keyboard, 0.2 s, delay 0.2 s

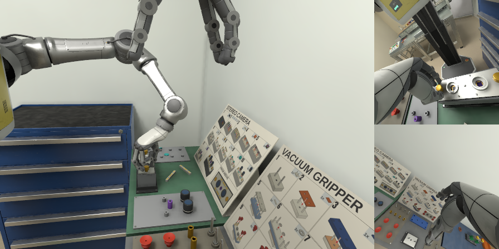R -10 11 340, 0 100 0, 98 0 19, 104, tips 9 -10 133, 25 112 135, 7 113 135, -11 113 131. L -130 417 751, 1 100 1, 84 -1 54, 22, tips 15 -32 134, 26 -70 135, 7 -70 135, -11 -44 71. Base. Camera 509, 1 32 95, 100 -4 0

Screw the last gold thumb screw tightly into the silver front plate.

L> f1 s1 q24 x1
